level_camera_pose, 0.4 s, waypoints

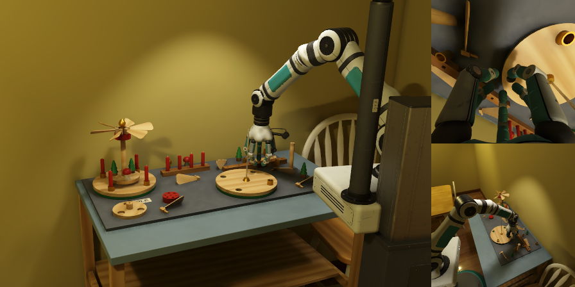R 184 691 1814, -1 100 2, -97 0 -25, 36, tips 0 -26 147, 25 -8 147, 15 21 147, -16 21 146, -25 -8 147. Base. Camera 772, 1 33 95, 100 -2 0
R546673703499600502403500475036t500500500i500500500m500500500r500500500l500500500 B500500500

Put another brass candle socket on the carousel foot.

R535674735500600500406500465037m500500501
